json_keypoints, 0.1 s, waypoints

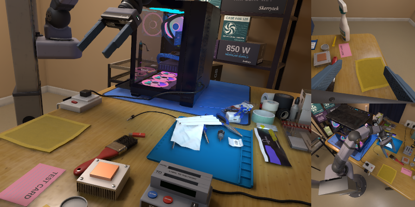R 132 -531 268, -67 -33 -66, -46 89 1, 113. Camera 10 -1258 366, 40 85 -34, 91 -40 8
{"arm": {"points": [212.9, -491.0, 346.9, 162.3, -590.3, 266.8, 101.8, -471.9, 268.7]}}

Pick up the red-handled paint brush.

{"arm": {"points": [234.9, -551.8, 317.9, 191.3, -661.0, 247.2, 116.6, -551.0, 248.4]}}
